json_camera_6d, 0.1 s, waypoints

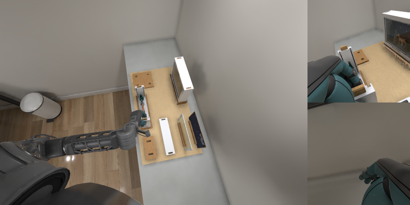R 288 -56 -284, 49 -87 -4, -18 -5 -98, 96, tips 15 -12 123, 21 106 124, 4 106 125, -13 107 122. L -52 98 733, 32 28 90, 17 92 -35, 14, tips 15 -32 124, 23 -61 125, 6 -60 125, -10 -42 56. Base. Head 29 68. Camera 915, 0 -37 -93
{"right": {"position": [0.288, -0.056, -0.284], "rotation": [-0.853, -0.491, 0.178, -0.176, -0.051, -0.983], "gripper": 0.096, "thumb": [0.015, -0.012, 0.123], "index": [0.021, 0.106, 0.124], "middle": [0.004, 0.106, 0.125], "ring": [-0.013, 0.107, 0.122]}, "left": {"position": [-0.052, 0.098, 0.733], "rotation": [0.932, -0.264, -0.247, 0.169, 0.922, -0.349], "gripper": 0.014, "thumb": [0.015, -0.032, 0.124], "index": [0.023, -0.061, 0.125], "middle": [0.006, -0.060, 0.125], "ring": [-0.010, -0.042, 0.056]}, "base": [0.000, 0.000, 0.000], "head": [0.504, 1.195]}

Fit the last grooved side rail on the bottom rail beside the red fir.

{"right": {"position": [0.288, -0.056, -0.283], "rotation": [-0.853, -0.491, 0.178, -0.176, -0.051, -0.983], "gripper": 0.096, "thumb": [0.015, -0.012, 0.123], "index": [0.021, 0.106, 0.124], "middle": [0.004, 0.106, 0.125], "ring": [-0.013, 0.107, 0.122]}, "left": {"position": [-0.052, 0.099, 0.736], "rotation": [0.932, -0.264, -0.247, 0.169, 0.922, -0.349], "gripper": 0.001, "thumb": [0.016, -0.043, 0.120], "index": [0.023, -0.056, 0.124], "middle": [0.006, -0.055, 0.122], "ring": [-0.010, -0.041, 0.056]}, "base": [0.000, 0.000, 0.000], "head": [0.501, 1.195]}
